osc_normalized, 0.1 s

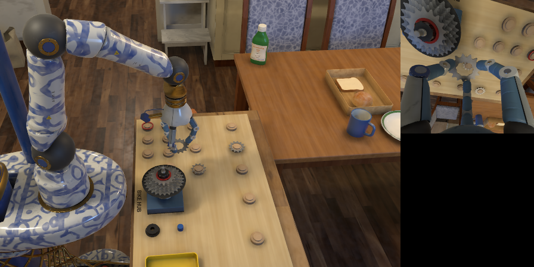R 397 77 169, 1 0 -100, 32 95 0, 46, tips 0 -33 146, 23 14 147, -28 16 146. Base. Camera 353 -826 995, 9 75 -66, 99 -11 1

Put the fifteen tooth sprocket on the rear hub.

[-0.066, -0.118, 0.033, 0.000, 0.000, 0.000, 0.56, 0.000, 0.000, 0.000, 0.000, 0.000, 0.000, 0.000, 0.000, 0.000, 0.000, 0.000, 0.000]
